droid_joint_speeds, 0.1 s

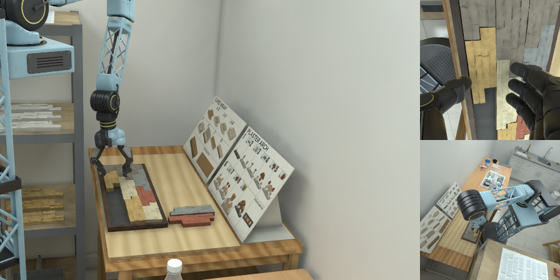R joints -18 76 -8 130 -6 -31 56, 428 29 81, 11 -5 -99, 81 -57 12, 61, tips 0 -43 175, 30 41 178, 0 42 178, -30 41 178. Torso joints 885. Camera -619 -1417 870, 69 63 -34, 69 -72 8

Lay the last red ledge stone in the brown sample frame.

[0.55, 0.04, -0.10, 0.13, -0.05, -0.48, 0.38, 0.59, 0.000, 0.000, 0.000, 0.000, 0.000, 0.000, 0.000, 0.000, 0.000, 0.000, 0.000, 0.000, 0.005]
